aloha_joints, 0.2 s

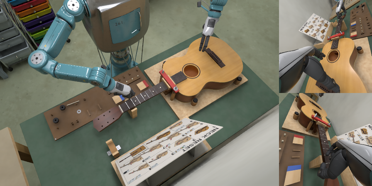R joints 70 60 -67 110 80 -58 -4, 488 -217 138, -1 -1 -100, 64 76 -1, 17, tips 17 24 106, 17 69 108, 7 43 74. L joints 80 76 -63 113 96 -65 -9, 461 303 229, 0 0 -100, -71 71 0, 96, tips 15 12 123, 21 -106 124, 4 -106 125. Torso joints 318. Base. Camera 919 -389 1089, -38 24 -89, 52 85 0
[1.390, 1.321, -1.104, 1.974, 1.670, -1.126, -0.161, 1.00, 0.015, 0.012, 0.123, 0.021, -0.106, 0.124, 0.004, -0.106, 0.125, 1.225, 1.046, -1.167, 1.912, 1.401, -1.009, -0.068, 0.18, 0.017, 0.024, 0.106, 0.017, 0.069, 0.108, 0.007, 0.043, 0.074, 0.318, 0.000, 0.000, 0.000]

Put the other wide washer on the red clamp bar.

[1.391, 1.320, -1.104, 1.975, 1.668, -1.127, -0.160, 1.00, 0.015, 0.012, 0.123, 0.021, -0.106, 0.124, 0.004, -0.106, 0.125, 1.151, 1.202, -1.143, 1.948, 1.481, -0.940, -0.184, 0.17, 0.017, 0.025, 0.106, 0.017, 0.070, 0.108, 0.007, 0.043, 0.074, 0.318, 0.000, 0.000, 0.000]
